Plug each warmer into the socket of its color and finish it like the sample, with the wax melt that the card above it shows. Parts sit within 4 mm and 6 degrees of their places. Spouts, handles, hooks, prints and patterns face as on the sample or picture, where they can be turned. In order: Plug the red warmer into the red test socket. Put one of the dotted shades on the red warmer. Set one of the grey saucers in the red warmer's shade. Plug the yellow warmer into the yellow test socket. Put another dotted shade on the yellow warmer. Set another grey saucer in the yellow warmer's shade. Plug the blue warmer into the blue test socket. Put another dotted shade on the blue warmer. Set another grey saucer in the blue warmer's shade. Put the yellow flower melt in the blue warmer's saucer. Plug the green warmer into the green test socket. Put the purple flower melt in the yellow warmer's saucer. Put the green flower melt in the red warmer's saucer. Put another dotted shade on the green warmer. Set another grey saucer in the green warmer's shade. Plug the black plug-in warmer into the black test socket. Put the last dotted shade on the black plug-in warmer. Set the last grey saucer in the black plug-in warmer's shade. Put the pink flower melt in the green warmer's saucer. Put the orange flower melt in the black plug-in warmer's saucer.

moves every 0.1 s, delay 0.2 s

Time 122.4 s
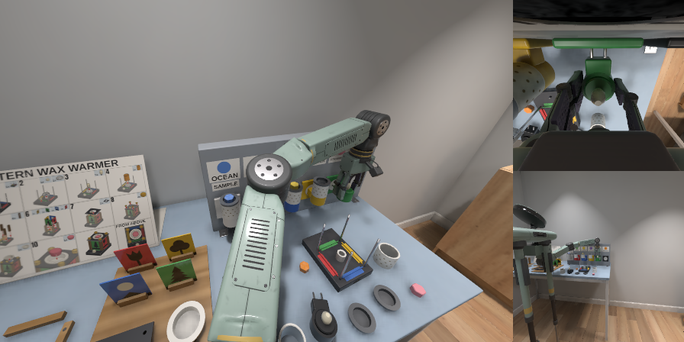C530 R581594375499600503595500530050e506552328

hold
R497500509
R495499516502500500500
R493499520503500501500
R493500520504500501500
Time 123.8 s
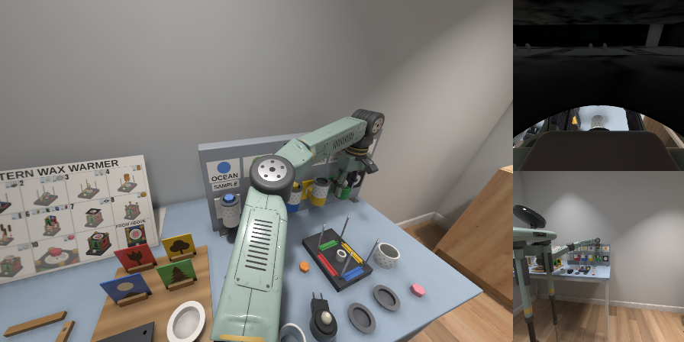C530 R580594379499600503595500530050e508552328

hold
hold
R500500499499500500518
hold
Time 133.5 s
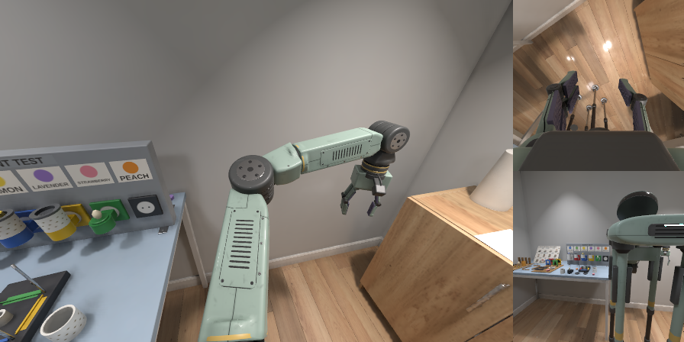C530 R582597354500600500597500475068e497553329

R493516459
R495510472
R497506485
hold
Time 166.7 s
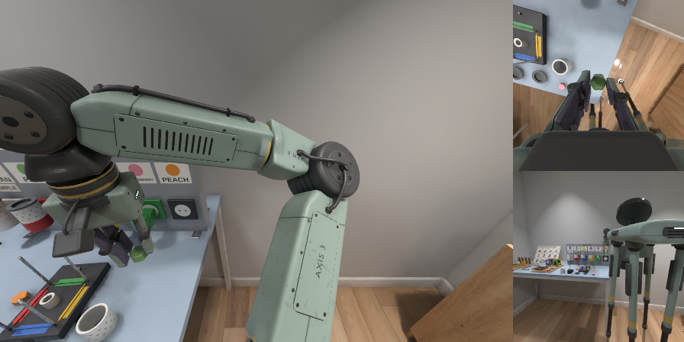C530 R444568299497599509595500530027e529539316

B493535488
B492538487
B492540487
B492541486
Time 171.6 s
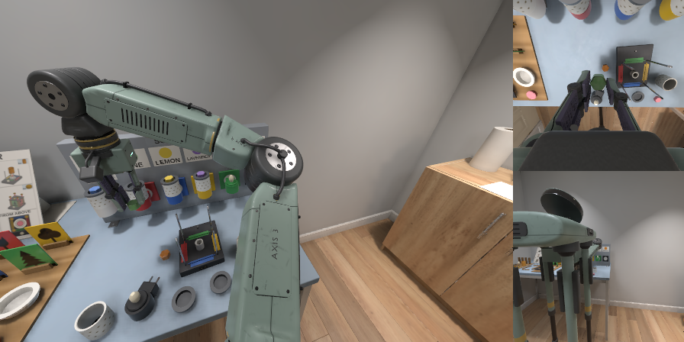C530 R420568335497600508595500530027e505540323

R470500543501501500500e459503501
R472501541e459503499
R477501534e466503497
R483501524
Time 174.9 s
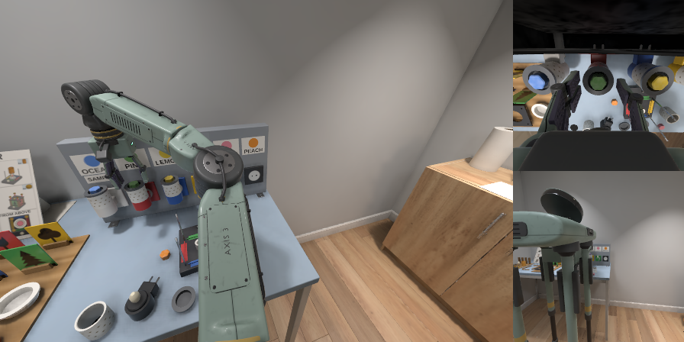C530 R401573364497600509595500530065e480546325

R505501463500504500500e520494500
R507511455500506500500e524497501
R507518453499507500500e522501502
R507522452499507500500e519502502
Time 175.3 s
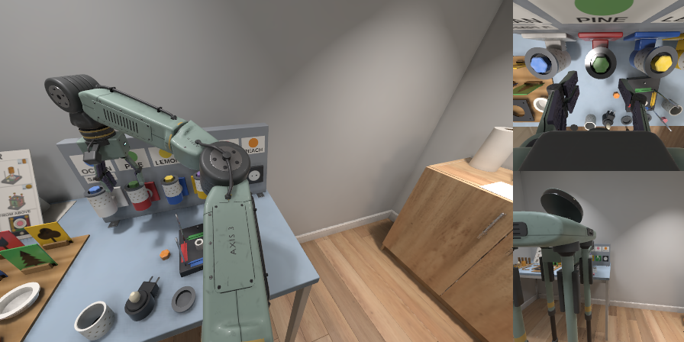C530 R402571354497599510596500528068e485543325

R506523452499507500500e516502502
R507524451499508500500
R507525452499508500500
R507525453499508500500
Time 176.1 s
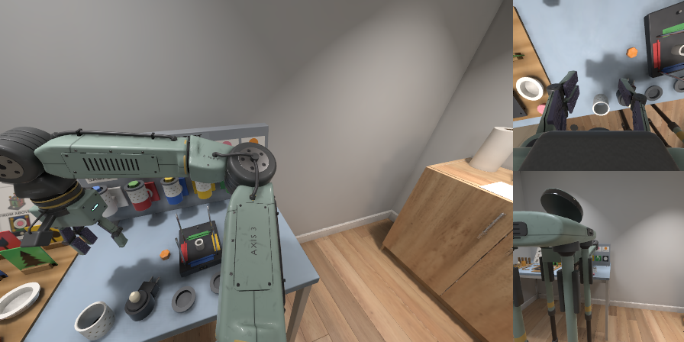C530 R407588318499599511600500508068e496544326

R507524456499506500500
R506519466
R504514476499502500500
R502508487
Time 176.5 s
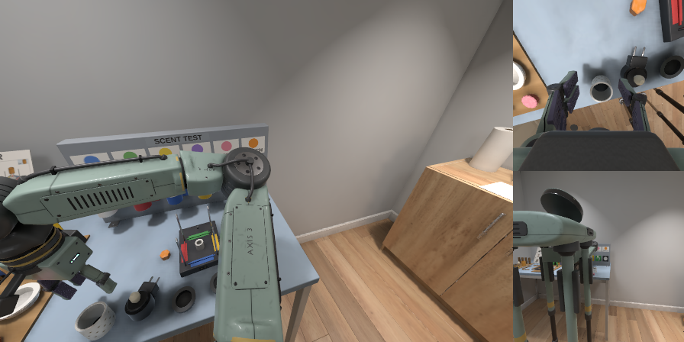C530 R410599298499599511600501498068e493548327

hold
hold
hold
hold
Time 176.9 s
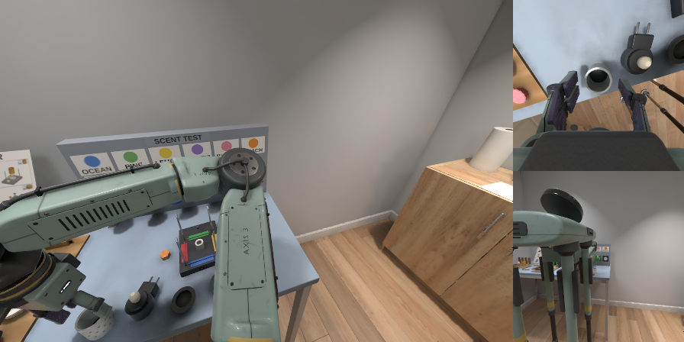C530 R412604290500599510600501496068e491548327

R500508500500504499500e496509503
R500516500500508499500e492518506
R499520500500510499500e493517506
R499518500500510500500
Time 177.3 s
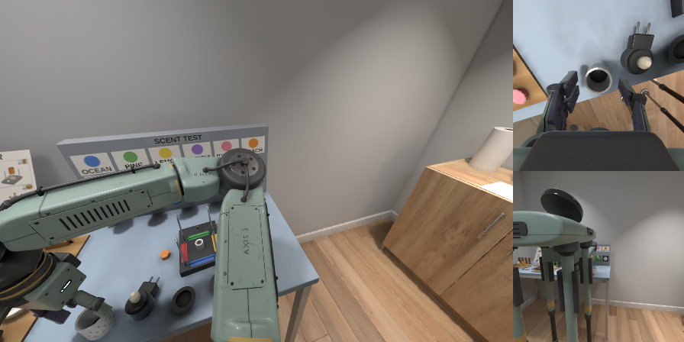C530 R412605290500599510600500494068e490549328

R500515499501507500500
R500511500
R500506500500501500500
hold
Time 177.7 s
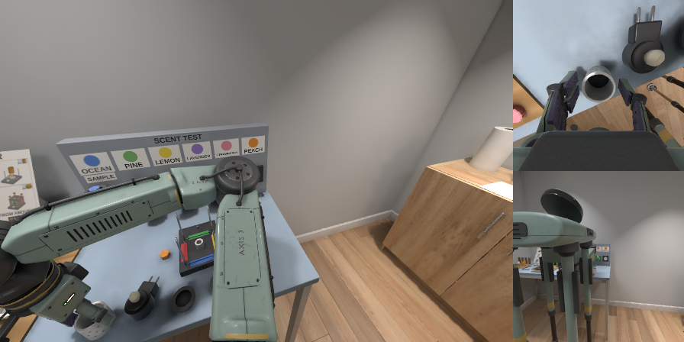C530 R412612290503599510598500481068e488554329

hold
hold
R500500500500500500481
hold
hold
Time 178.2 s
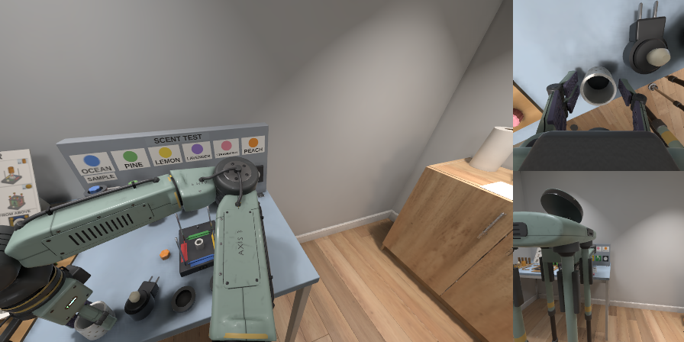C530 R412614290503599510598499480068e488554329

hold
hold
hold
R500495501
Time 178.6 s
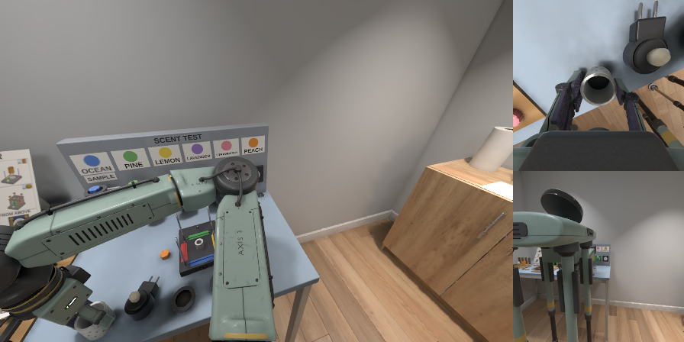C530 R412614290503599510598499480051e488554329

R500486502500500500496
R502475507
R506464515
R512459525500499500500
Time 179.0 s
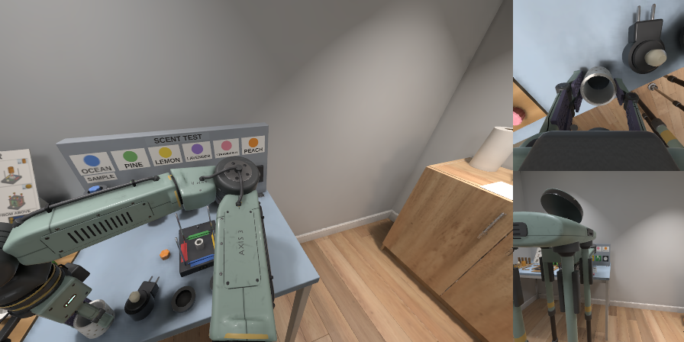C530 R412613290503599510598499480051e488553329

R517461532500497500500
R521466536500495500500
R523470538500494499500e532498497
R526472540501493499500
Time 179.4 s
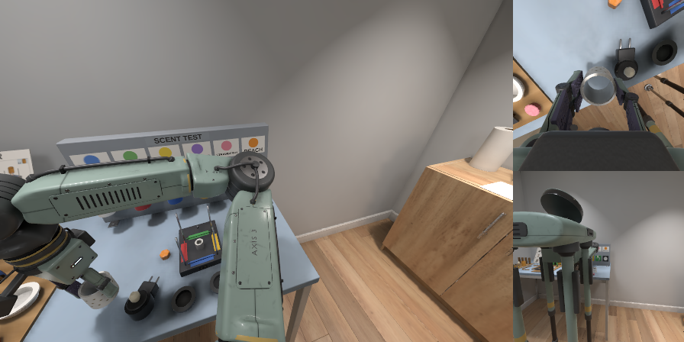C530 R415598297502599510598500481051e497550328

R528473540501493499500e534493492
R529476539501493500500e534490489
R530476540500493500500e532493489
R531478541500493500500e528499491
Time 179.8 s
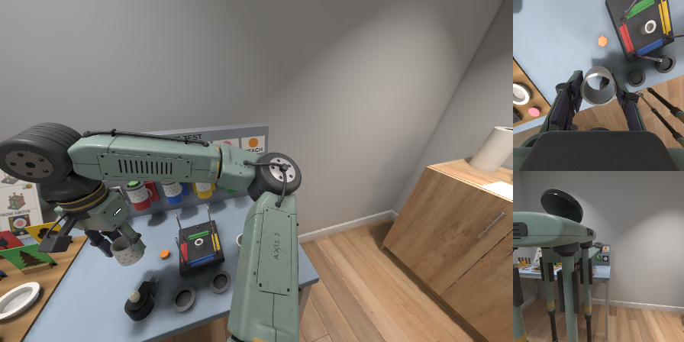C530 R426584315501599510600500491051e510550326

R531480541500493499500e528492487
R531484541501492499500e525493488
R532486541501492500500e522498490
R533490542501492500500e522496488
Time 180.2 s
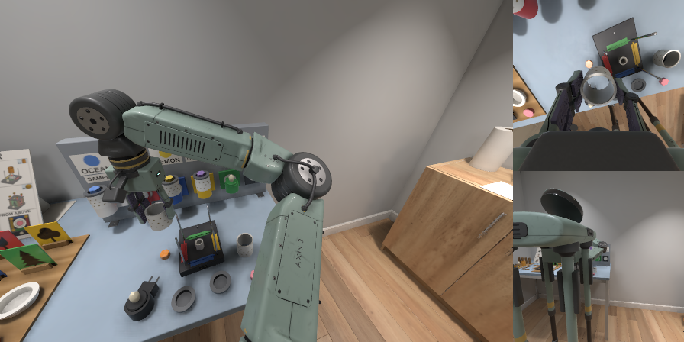C530 R439575332500600509600500501051e523547322

R534492543501493500500e518495489
R533494544501493499500e514501494
R533498544501493500500e510508499
R532500545500493500500e506509501
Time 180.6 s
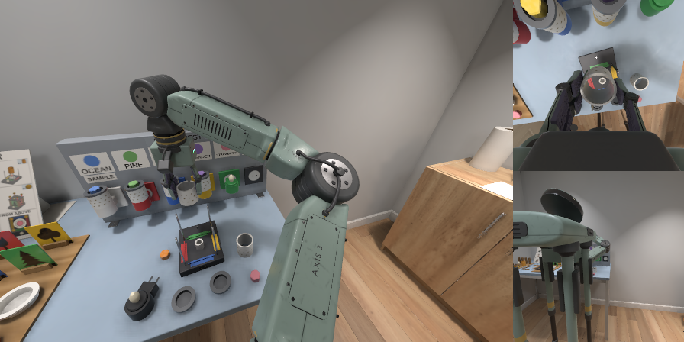C530 R453570349499599510599500513051e532546317

R529501545501493500500e502508502
R526503547501493499500e496506505
R524505547501494499500e493506507
R520506543501495499500e491504507
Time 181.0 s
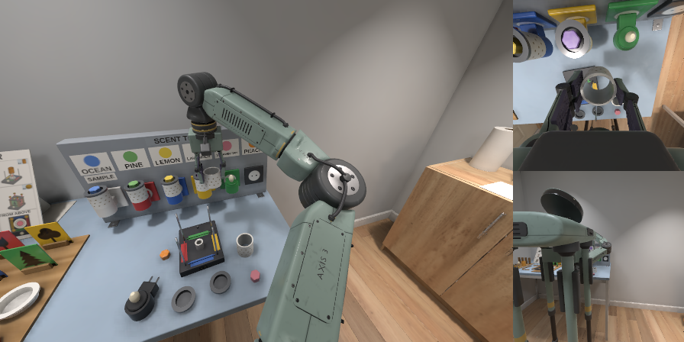C530 R465570365497600509598501521051e535549317

R515506535501497500500
R508504523
hold
R499500502
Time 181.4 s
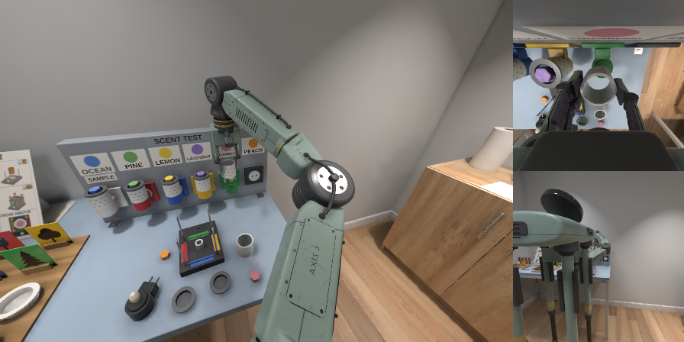C530 R475572385497600509596500529051e532552320

hold
hold
hold
hold
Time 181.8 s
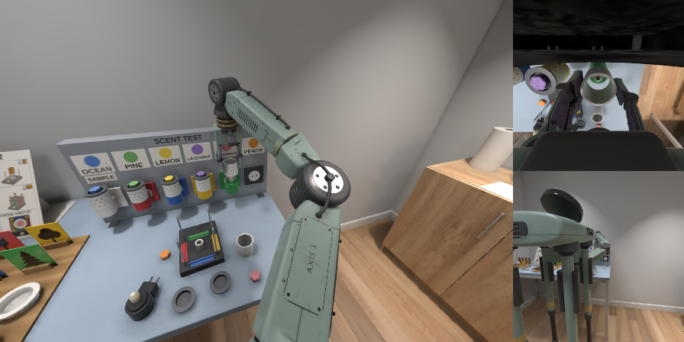C530 R476573388497599510596500529051e531552321

R499510499
R499520498
R499524499e509507498
R500519500e508497494
R500514500e506496495
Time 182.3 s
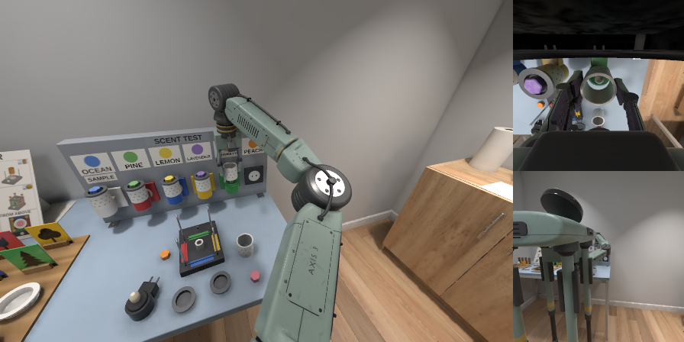C530 R475578387497599510596500530051e532554321

R500510500
R500506500
hold
hold
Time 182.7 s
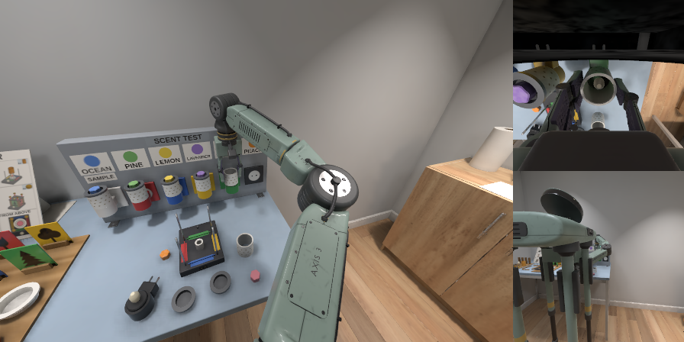C530 R475583387497599510596500529051e535554319

R500500500500500500521
hold
hold
hold
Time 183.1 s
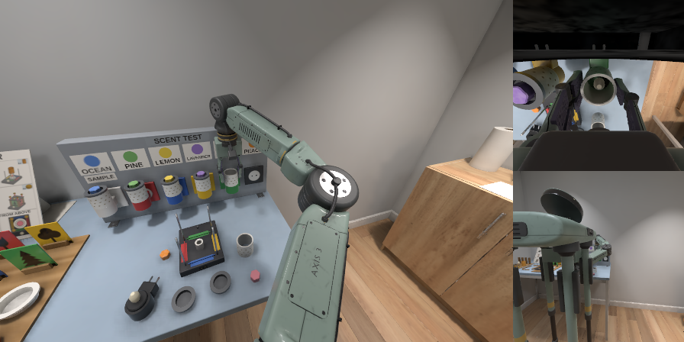C530 R475583387497599510596500529052e535554319

hold
hold
R500499499
R501494493
R503488484
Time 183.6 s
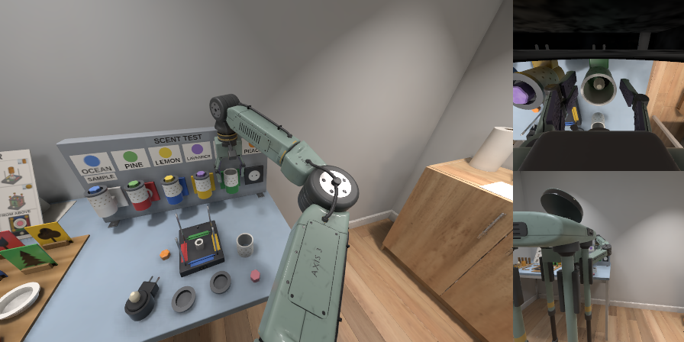C530 R475583387497599510596500529072e535554319

R503486469499500500500
R502489456e521493484
R499494447498500499500e523494482
R497499443e522497483
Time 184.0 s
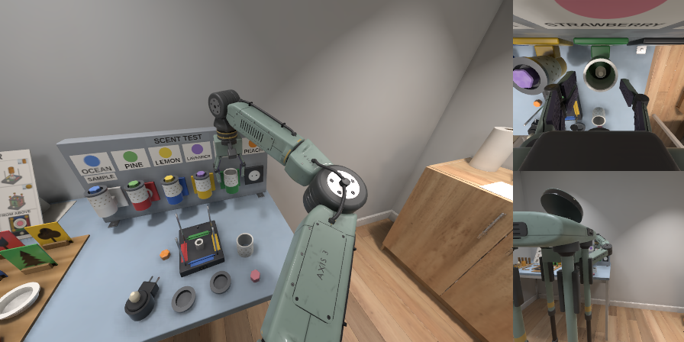C530 R476580381497599510596500529072e538553317

R495504443497500500500e520500485
R495508444497500500500e518501486
R494512446497500500500e516502487
R494516446497500500500e514505489
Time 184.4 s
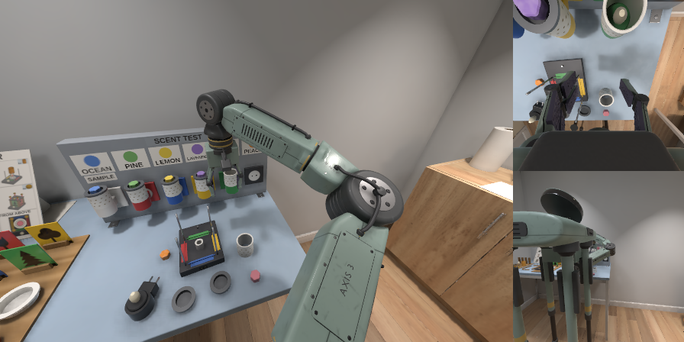C530 R475579358498600509596499529072e548551309

R495519447496500499500e513505490
R494522448e511505492
R492525449497500500500e508505494
R489526451497500500500e504504498
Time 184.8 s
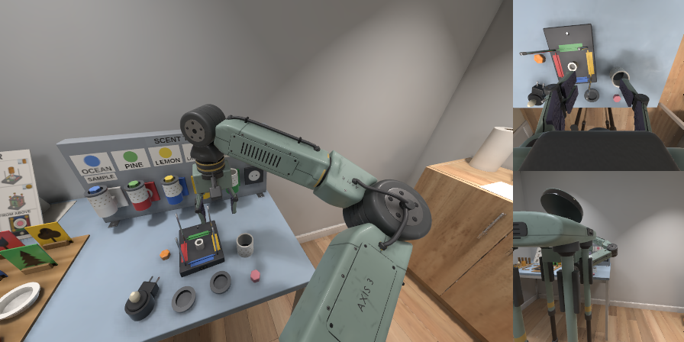C530 R473585336499600506596499530072e554552304

R483529455496500500500e496502504
R476532459e488499511
R471534464497500500500
R470533468
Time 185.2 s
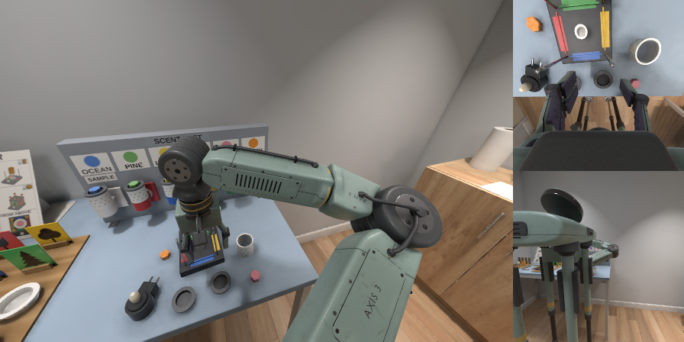C530 R468595316500600503596499530072e556554303

R475527477498499500500
R481520484
R489510491499500501500
hold
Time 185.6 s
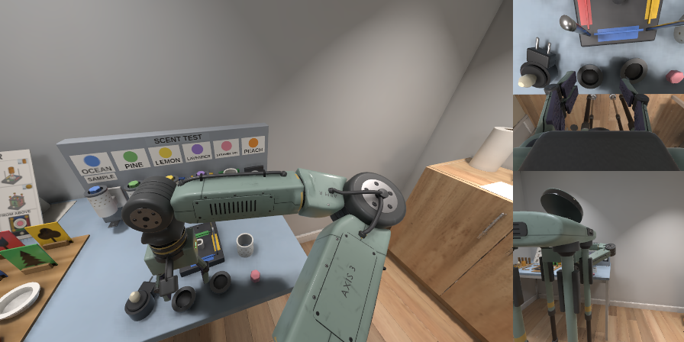C530 R457608303501600501595499530072e547552311

hold
hold
hold
R500511501
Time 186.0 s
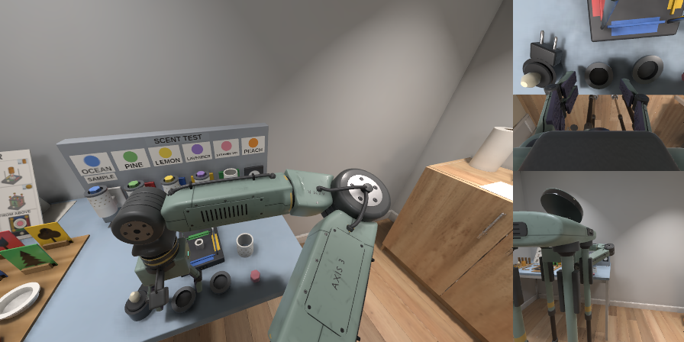C530 R454611301500600500595500530072e544552313

R500521501
R500521501e500505502
R500514501
hold
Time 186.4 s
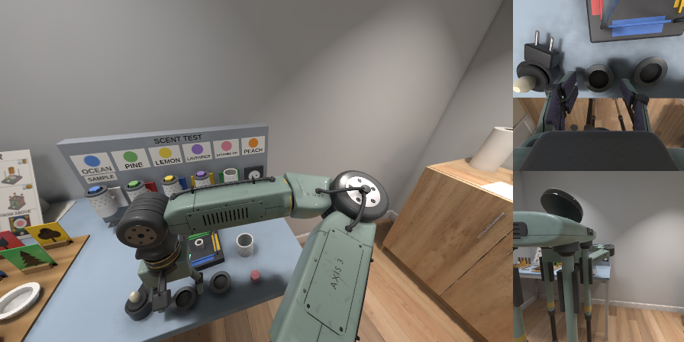C530 R454615301500600500595500530072e544554314

R500502500
hold
hold
R500500500500500500480
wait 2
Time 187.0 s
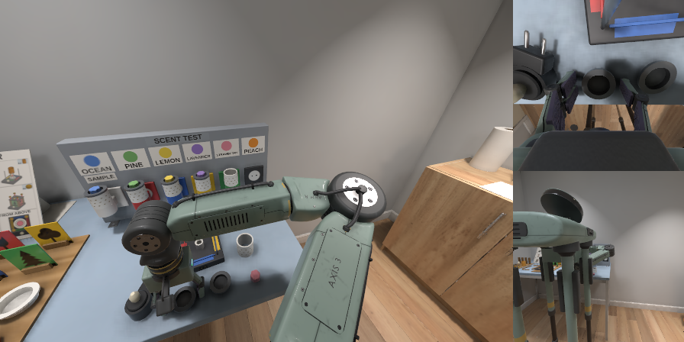C530 R454619302500600500595500530072e544555314

hold
hold
hold
hold
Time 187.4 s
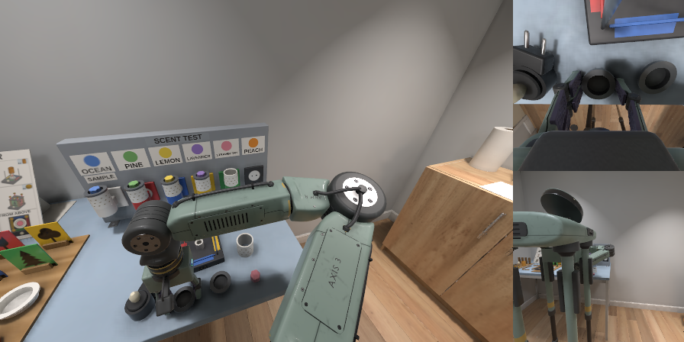C530 R454619302500600500595500530055e544555314

hold
R501495500
R501485501
R504472504
R509459509
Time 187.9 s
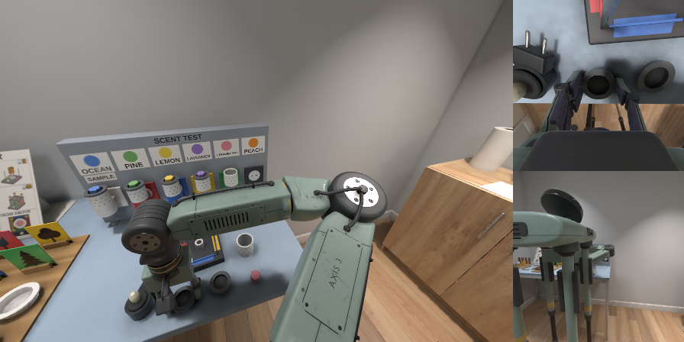C530 R455617302500600500595500530054e544554314

R514453515
R517452520e513491485
R519453524e512491485
R519457528
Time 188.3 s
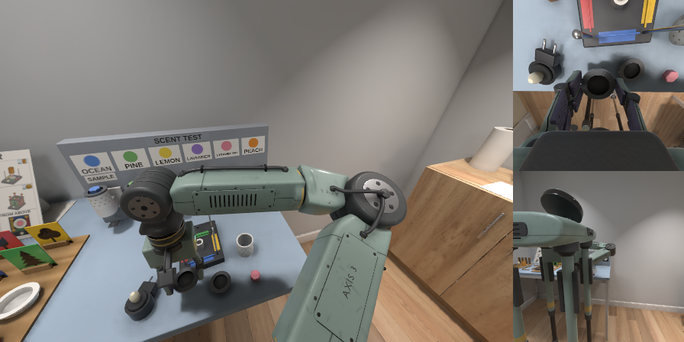C530 R459600306499600500595500530054e548552310

R518460534
R515465541
R511473545
R509480550e490496507
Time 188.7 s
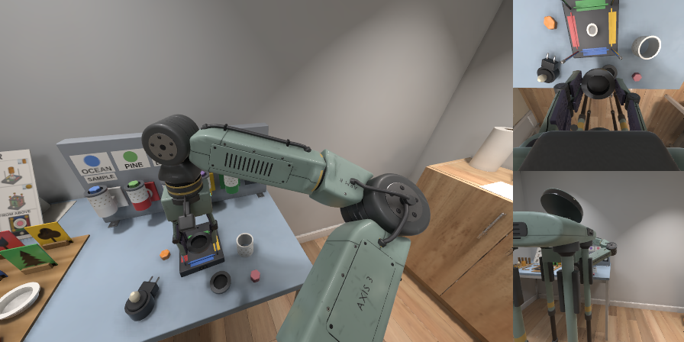C530 R466583319499600500595501530054e552549305

R508486554e488497509
R508490557e486499511
R507493555e484501513
R506495556e482500514
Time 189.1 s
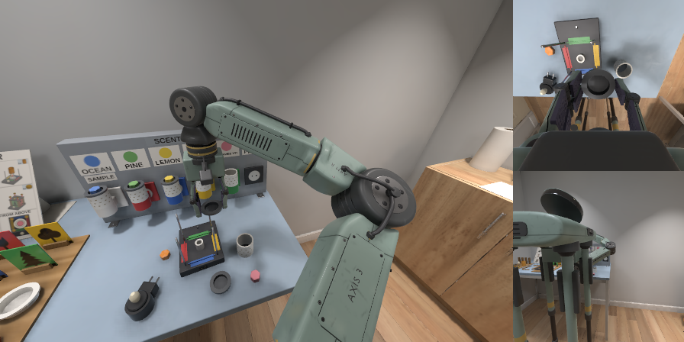C530 R470575339499600499595501530054e548548308

R506496557e479500515
R506497558e476500516
R506498558e473500516
R505499556e471499515
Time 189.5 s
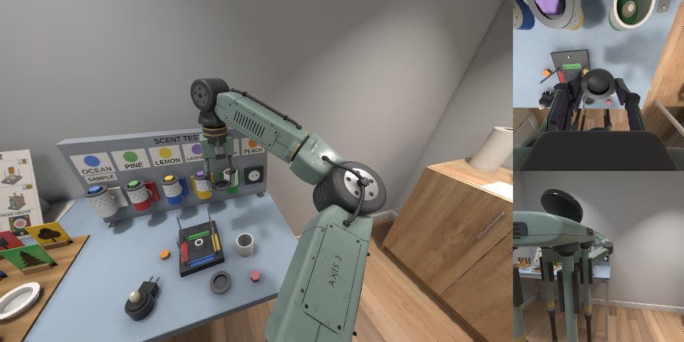C530 R473573359499600499595501530054e541548313

R505500549e471499514
R503501539e475499511
R502502525
R501501513
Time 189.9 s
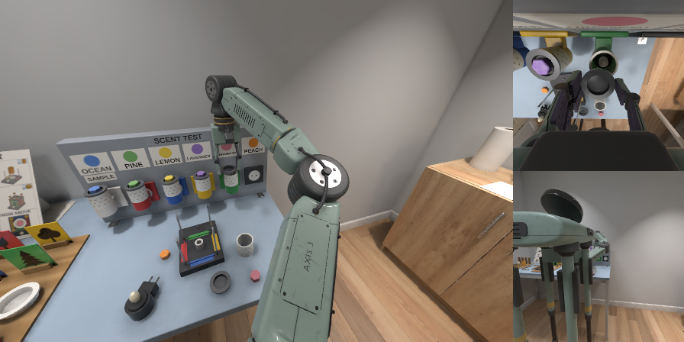C530 R475571383499600498595501530054e529548320

hold
hold
hold
hold
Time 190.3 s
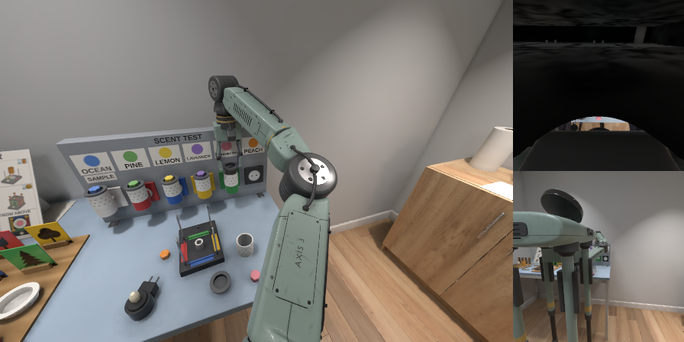C530 R476572388500600499595501530054e524548322

R499506500501499500500
R499512500
R499514501
R500510501
R500505500
